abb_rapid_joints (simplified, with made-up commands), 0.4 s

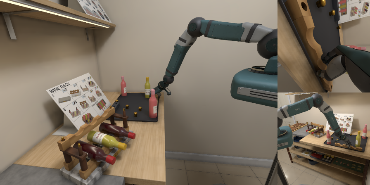R joints 2 68 88 -19 -55, 700 -36 24, 27 -50 -82, 77 63 -13, 18, tips 15 29 124, 19 62 124, 4 62 124. Torso joints 772. Base. Camera 3 772 462, 70 -63 -34, -68 -74 -4
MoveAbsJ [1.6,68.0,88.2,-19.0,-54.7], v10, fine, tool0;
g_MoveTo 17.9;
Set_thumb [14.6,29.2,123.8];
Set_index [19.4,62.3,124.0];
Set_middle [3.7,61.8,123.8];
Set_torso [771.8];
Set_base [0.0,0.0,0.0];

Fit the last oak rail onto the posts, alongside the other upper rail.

MoveAbsJ [1.5,63.6,91.1,-17.7,-54.6], v80, fine, tool0;
g_MoveTo 2.6;
Set_thumb [18.6,64.1,107.9];
Set_index [20.3,42.3,116.0];
Set_middle [4.9,52.1,119.5];
Set_base [0.2,0.0,0.0];
